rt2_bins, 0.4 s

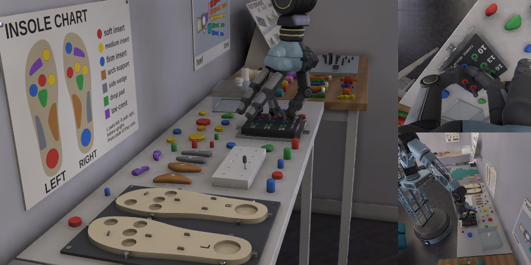R 761 -240 854, 2 5 -100, 47 88 6, 5, tips 0 -14 176, 30 118 163, 0 14 178, -30 112 167. Base. Camera 154 814 1210, 61 -72 -32, -77 -64 -3

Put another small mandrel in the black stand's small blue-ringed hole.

0 128 128 127 128 128 128 239 128 125 128 128 128 128 128 131 128 128 128 127 128 128 128
